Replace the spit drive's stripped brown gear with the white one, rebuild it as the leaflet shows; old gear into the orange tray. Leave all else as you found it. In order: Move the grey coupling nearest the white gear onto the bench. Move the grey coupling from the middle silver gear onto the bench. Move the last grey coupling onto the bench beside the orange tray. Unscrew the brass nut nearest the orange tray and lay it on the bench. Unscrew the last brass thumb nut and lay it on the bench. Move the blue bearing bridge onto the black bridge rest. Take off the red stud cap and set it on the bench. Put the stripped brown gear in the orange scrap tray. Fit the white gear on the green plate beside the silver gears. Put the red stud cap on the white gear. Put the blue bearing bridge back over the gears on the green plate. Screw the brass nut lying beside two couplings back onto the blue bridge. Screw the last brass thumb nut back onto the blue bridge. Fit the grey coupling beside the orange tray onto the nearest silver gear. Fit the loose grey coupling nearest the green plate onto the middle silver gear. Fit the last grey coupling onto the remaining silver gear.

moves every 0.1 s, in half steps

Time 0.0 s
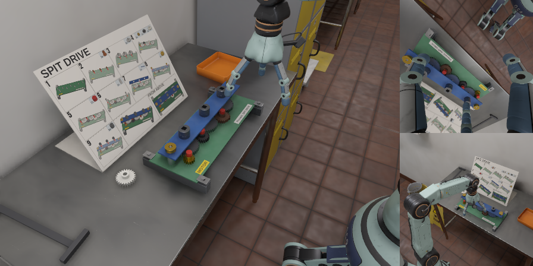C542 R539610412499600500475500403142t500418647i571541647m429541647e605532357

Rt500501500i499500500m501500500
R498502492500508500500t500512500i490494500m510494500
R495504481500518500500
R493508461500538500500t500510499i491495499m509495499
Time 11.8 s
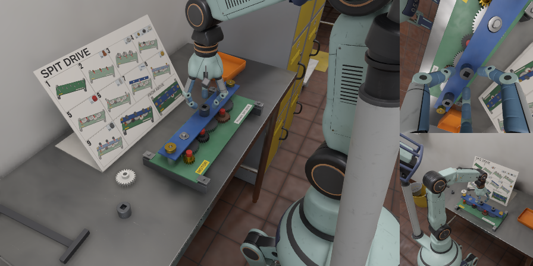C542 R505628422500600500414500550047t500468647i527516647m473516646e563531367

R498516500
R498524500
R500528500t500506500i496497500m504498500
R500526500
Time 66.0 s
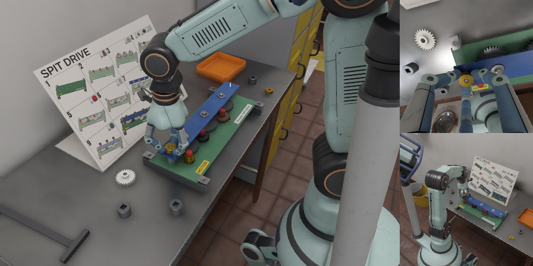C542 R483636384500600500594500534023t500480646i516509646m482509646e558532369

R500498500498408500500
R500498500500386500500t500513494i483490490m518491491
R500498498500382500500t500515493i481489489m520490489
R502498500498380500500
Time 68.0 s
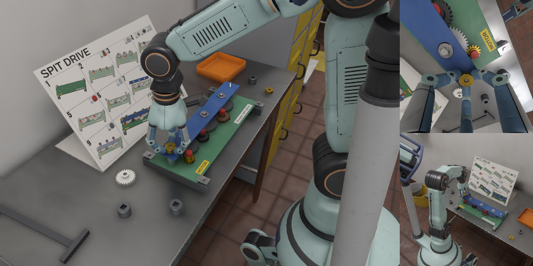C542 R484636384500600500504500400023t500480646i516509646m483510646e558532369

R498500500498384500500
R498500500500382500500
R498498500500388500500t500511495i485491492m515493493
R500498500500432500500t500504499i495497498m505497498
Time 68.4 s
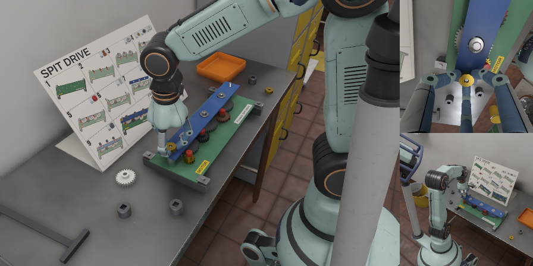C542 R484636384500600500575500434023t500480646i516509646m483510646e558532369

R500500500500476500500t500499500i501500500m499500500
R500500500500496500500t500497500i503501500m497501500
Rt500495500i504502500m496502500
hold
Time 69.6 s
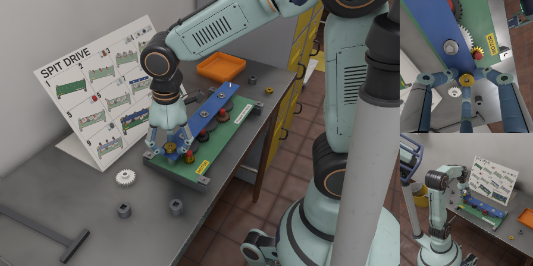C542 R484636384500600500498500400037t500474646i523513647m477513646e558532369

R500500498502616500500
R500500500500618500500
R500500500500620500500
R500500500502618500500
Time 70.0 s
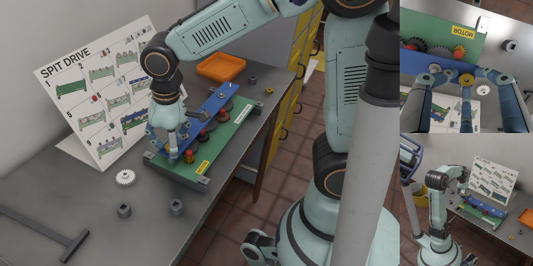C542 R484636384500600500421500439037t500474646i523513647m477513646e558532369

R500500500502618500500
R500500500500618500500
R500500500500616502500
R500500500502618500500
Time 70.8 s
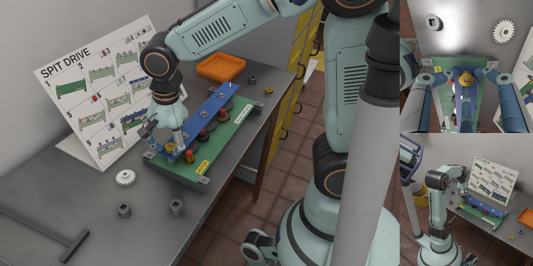C542 R484636384501600500457500590037t500474646i523513647m477513646e558532369

R500500500502616500500
R500500500502616501500
R500500500502618501500
R500500500500618500500
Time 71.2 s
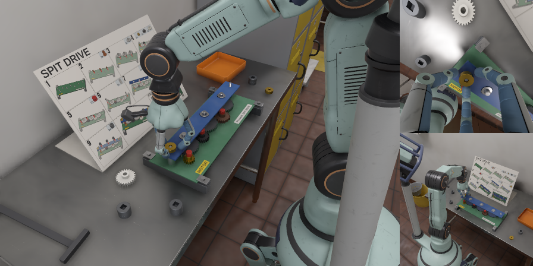C542 R484636384500600500542500591037t500474646i523513647m477513646e558532369

R500500500500618500500t500504500i495497500m504498500
R500500500502618500500
R500500500502610500500t500504500i495497500m504498500
R500500500500568500500t500504500i495497499m504498500
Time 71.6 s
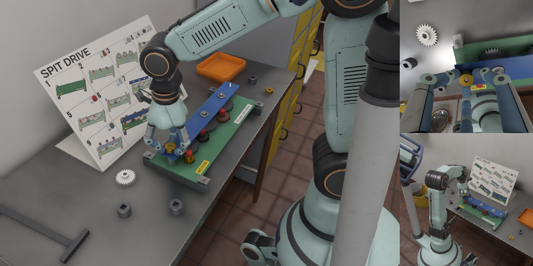C542 R484636384500600500595500531028t500478646i519510647m481512647e558532369

Rt500504500i495497499m504497500
Rt500500501i499500500m500499500
Rt500505497i491496496m508495496
R500500500500492500500t500512494i484491491m515491491
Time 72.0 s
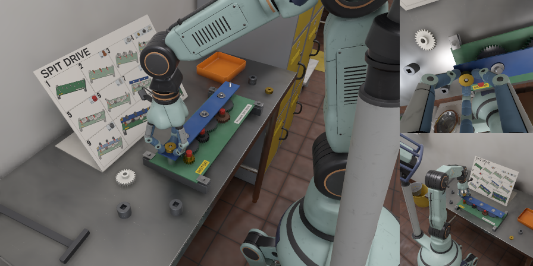C542 R484636384500600499596500528025t500479646i517510647m482511647e558532369

R500500500500452500500t500516492i479488487m520488488
R500498500500406500500
R500498500500386500500i481488489
R500498500498384500500m520490489
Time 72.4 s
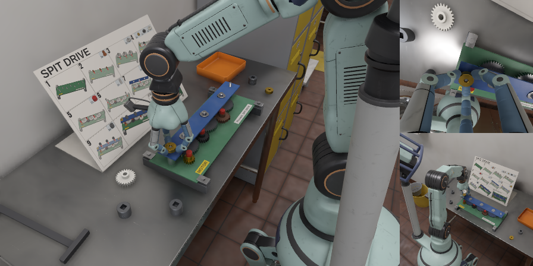C542 R484636384500600500557500582023t500480646i516509646m482510646e558532369

R500498500498382500500
R500498500498382500500
R500498500498382500500
R500498500500382500500
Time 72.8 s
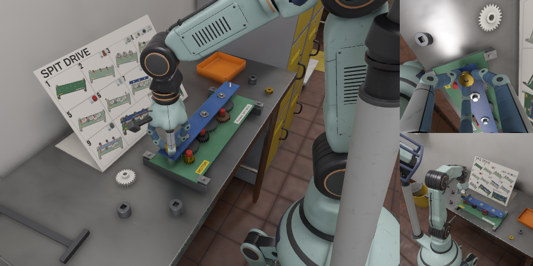C542 R484636384500600500472500596023t500480646i516509646m482510646e558532369

R500498500500384500500
R500498500498380500500
R500498500498382500500
R500498500500382500500
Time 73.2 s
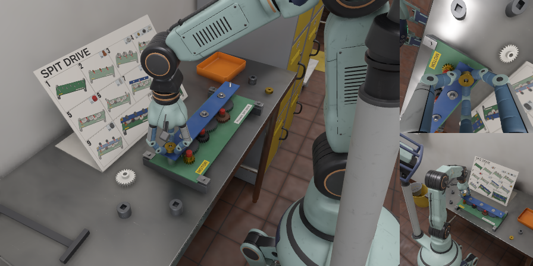C542 R484636384500600500408500539023t500480646i516509646m483510646e558532369

R500498500500382498500m520491490
R500498500500382498500
R500498500498382500500
R500498502498382500500
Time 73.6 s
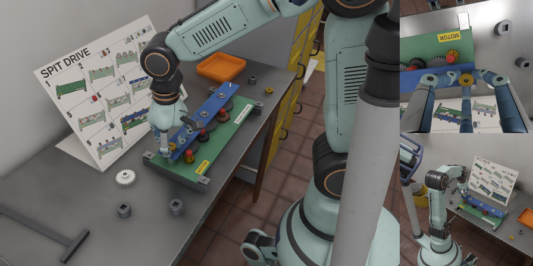C542 R484636384500600500412500453023t500480646i517509646m483510646e558532369

R500498502500382500500
R500498500500382500500
R500498500500382500500
R500498500500380500500
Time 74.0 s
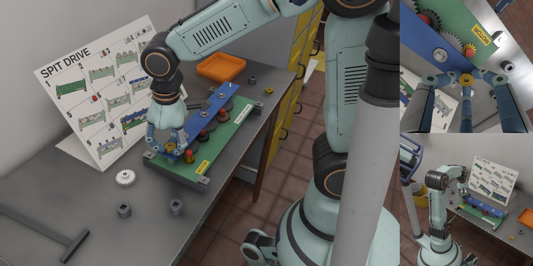C542 R484636384500600500481500402023t500481646i517509646m483510646e558532368

R500498500500382500500
R500498502500382498500
R500498502500382498500
R500498500498390500500t500511495i485490492m515493492
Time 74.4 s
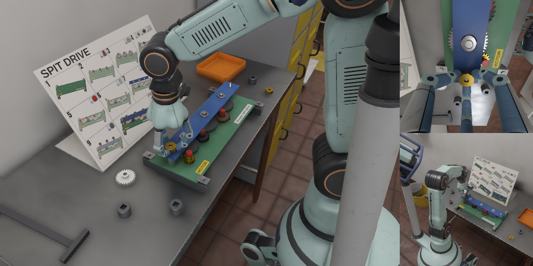C542 R484636384500600500564500423023t500481646i517509646m483511646e558532369

R500498500498432500500t500504499i495496498m505497498
R500498500500476500500t500499500i501500500m499500500
Rt500497500i503501500m498501500
Rt500495500i504502500m497502500
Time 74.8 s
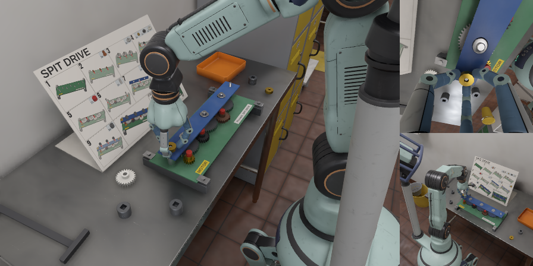C542 R484636384500600500579500438028t500478646i519511647m481511647e558532369

hold
Rt500498500i503502500m498502500
Rt500499500m498501500
R500500500500508500500t500499500
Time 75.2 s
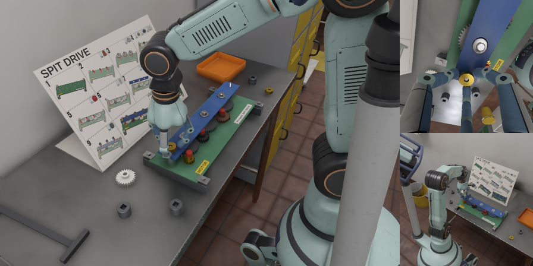C542 R484635384500600500578500437035t500475646i522512647m478513647e558532369

R500500500500550500500
R500500500500594500500m499500500
R500500500502612500500t500499500
R500500500502618500500
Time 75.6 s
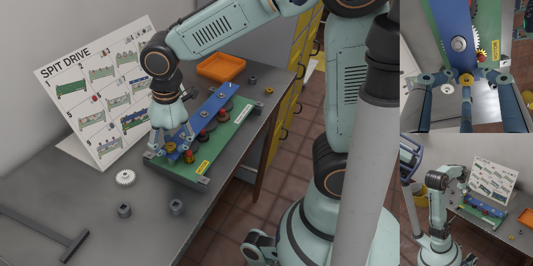C542 R484635384500600500521500402036t500474646i523513647m477513647e558532369

R500500500502620500500
R500500502500618500500
R500500500500616500500
R500500500502618500500
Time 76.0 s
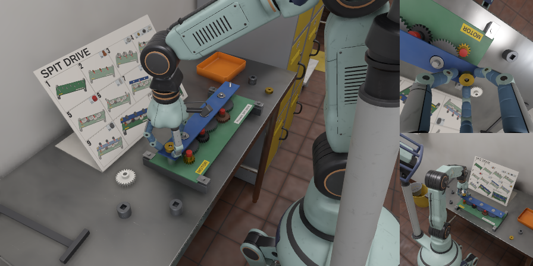C542 R484635384500600500437500422037t500473646i523513647m477513647e558532368

R500500500502618500500
R500500500500620500500
R500500500500618500500
R500500500502618500500
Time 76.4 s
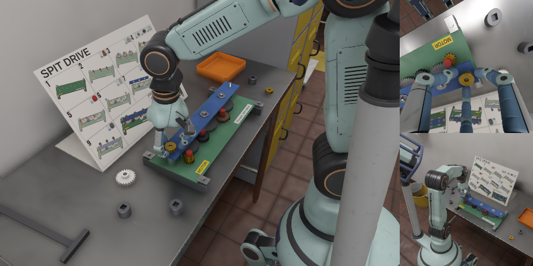C542 R484635384500600500400500500037t500473646i523513647m477513647e558532369

R500500500502620500500
R500500500500618500500
R500500500500616502500
R500500500502616500500
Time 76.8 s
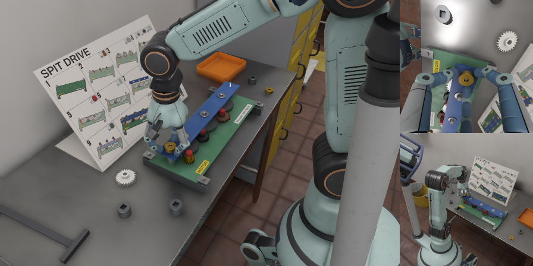C542 R484635384500600500437500578037t500473646i523513647m477513647e558532368

R500500500502618500500
R500500500502620500500
R500500500500618502500
R500500500500618502500
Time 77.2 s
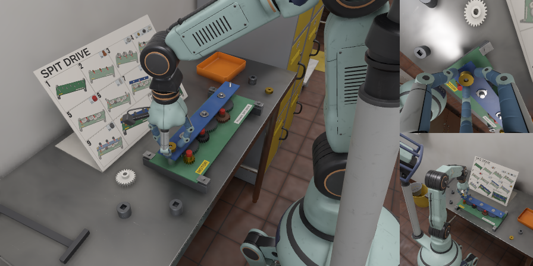C542 R484635384500600500522500598037t500473646i523513647m477513647e558532369

R500500500502618500500
R500500500502616500500t500504500i495497500m504498500
R500500500500618500500
R500500500500610500500t500504500i495497500m504498500
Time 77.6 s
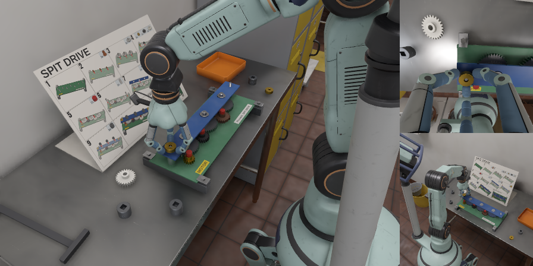C542 R484635384500600500589500546029t500477646i519510647m480512647e558532369

R500500500500570500500t500504500i495497500m504497500
Rt500504500i499500499m504497500
Rt500504500i499500499m500499500
Rt500503499i493497497m505497498
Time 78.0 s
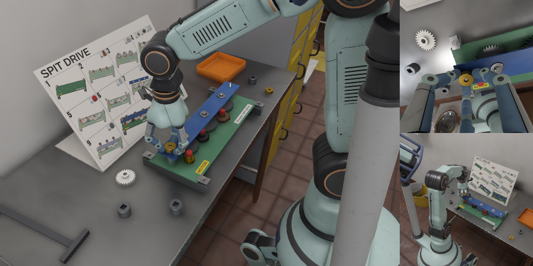C542 R484635384500600499596500527026t500480647i519510647m481511647e558532369

R500500500500492500500t500508496i486492494m512493494
R500500500500452500500t500511494i482490491m516490491
R500500498500406500500i484490492
R500500498500384500500t500512494i484489491m516491491
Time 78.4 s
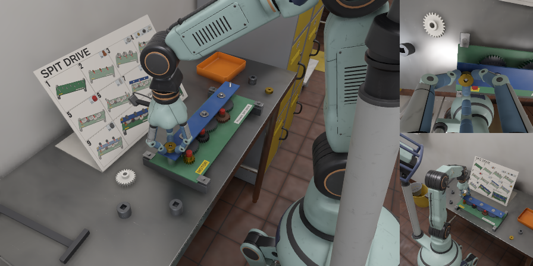C542 R484636384500600500573500568023t500480646i516510647m483510646e558532369

R500500498500384500500t500513494i482488490m518490490
R500498500498384500500t500514493i480487488m520489489
R500498500498380500500i480486488
R502500500500382500500t500515493
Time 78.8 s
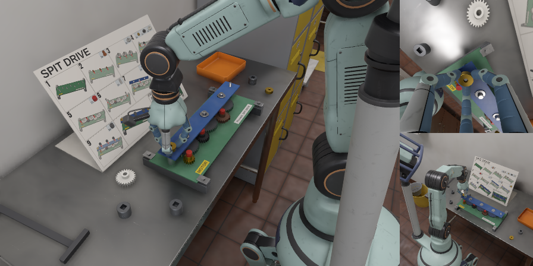C542 R483636384500600500493500600023t500480646i516509646m483510646e558532369

R502498500500382498500
R502498500498384499500
R502500500498382499500
R502498500500382500500
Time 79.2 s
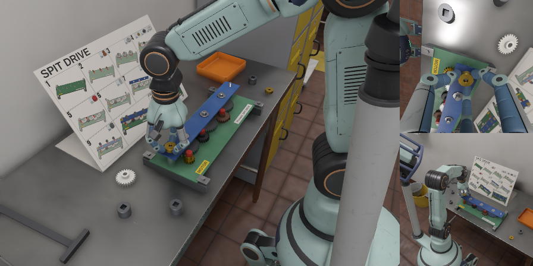C542 R483635384500600500418500558023t500480646i516509647m484510646e558532369

R502498500500382500500
R502500501498382500500
R502500501498384499500
R502498501500384498500
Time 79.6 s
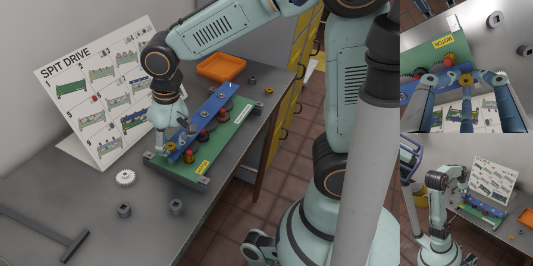C542 R484635384500600500404500473023t500480646i516509647m484511646e558532368

R500498502500382500500
R500500502500382500500
R500500502500384500500i480486488m518488489
R500498502500382500500
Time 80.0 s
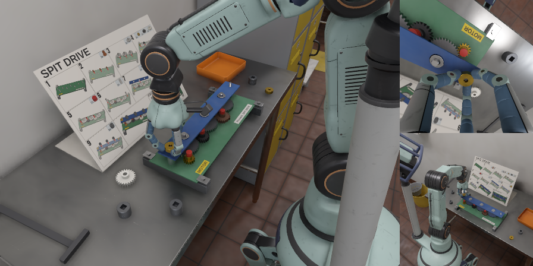C542 R484635384500600500461500408023t500480646i516509647m484510646e558532368

R500498502500380500500
R499500502500384500500
R499500502500384500500
R499498502500382500500
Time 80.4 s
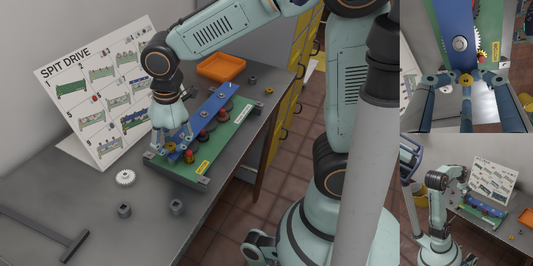C542 R484635384500600500546500411023t500480646i516509647m484510646e558532368

R499498502498390500500t500511495i485489491m514491492
R499500502500430500500t500504499i495496498m505497498
Rt500499500i501500500m499501500
Rt500497500i503501500m498501500
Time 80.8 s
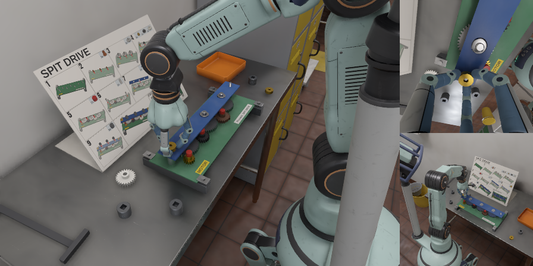C542 R484635384500600500578500438026t500479646i518510647m482511647e558532368

R498500500t500495500i504502500m496502500
Rt500494500i506503499m495502500
Rt500497500
Ri503502500m498501500
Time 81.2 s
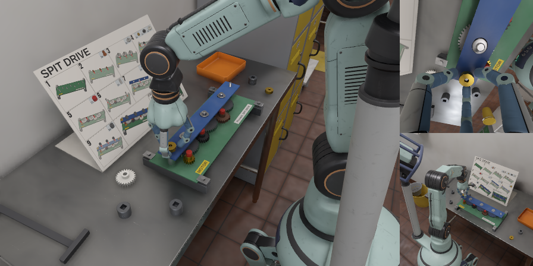C542 R484635384500600500578500438037t500474646i523513646m477513647e558532368

R500500500500508500500
R500500500500548500500
R500500500500592500500i499500500
R500500500500612500500
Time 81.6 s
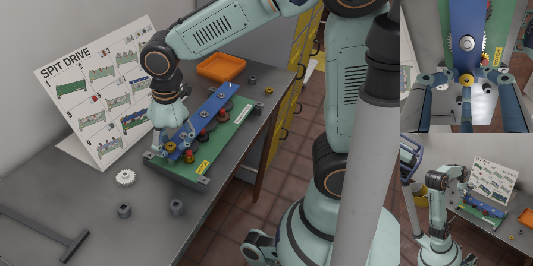C542 R484635384500600500541500409037t500474646i523514647m477514647e558532368

R500500500500620500500
R500500500502618500500
R500500500502616500500
R500500500500618500500
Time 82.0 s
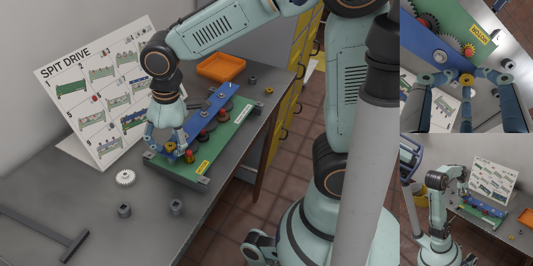C542 R484635384500600500456500410037t500474646i523514647m477514647e558532368

R500500500500618500500
R500500500502618500500
R500500500502618500500
R500500500500618500500
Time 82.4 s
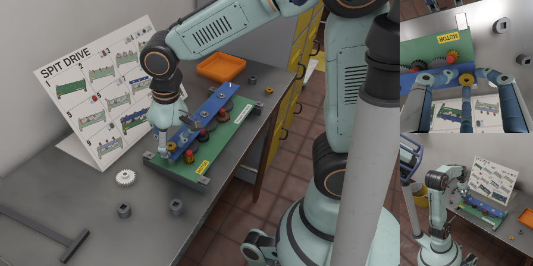C542 R484635384500600500402500478037t500474646i523514647m477514647e558532368

R500500500500616500500
R500500500502618500500
R500500500502620500500
R500500500500618502500
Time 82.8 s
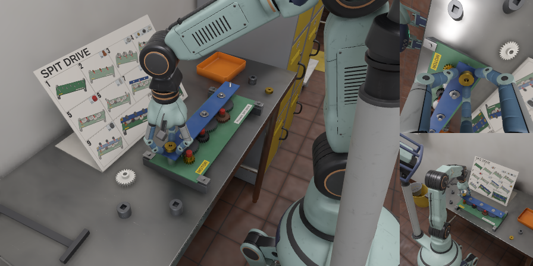C542 R484635384500600500422500562037t500474646i523514647m477514647e558532369

R500500500500616502500
R500500500502620500500
R500500500502618500500
R500500500500618500500
